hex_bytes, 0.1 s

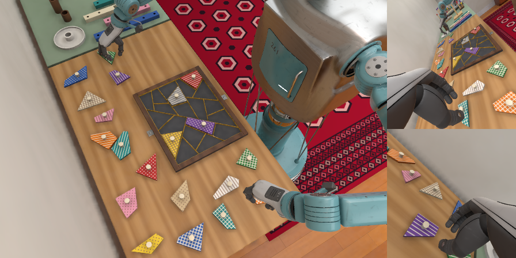R -329 897 833, 0 100 0, -88 0 -47, 26, tips 15 26 124, 21 67 125, 4 67 125. L 177 805 215, -1 100 0, 81 0 -59, 25, tips 15 -27 124, 21 -67 125, 4 -67 126. Base. Camera 986, -1 88 48, 100 1 0

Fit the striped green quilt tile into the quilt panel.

6B184280080880B8B9BB2800800800800800800800800800800800800800800800BDC800800800800800800800800800800800800
